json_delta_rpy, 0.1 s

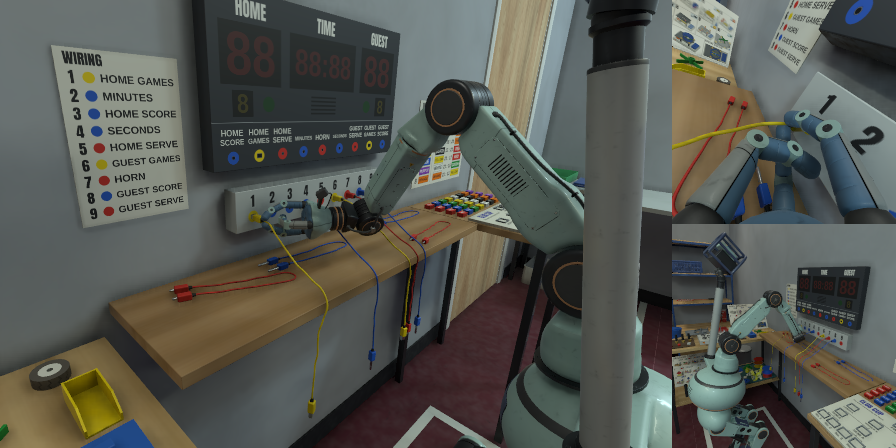R 572 194 982, 49 87 1, 87 -49 0, 14, tips 0 27 99, 10 3 147, -7 3 146. Base. Camera -92 719 1262, 62 -72 -32, -74 -67 5

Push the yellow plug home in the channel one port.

{"arm": {"position": {"x": 3.6, "y": 0.3, "z": -0.7}, "grip": 0.00}}
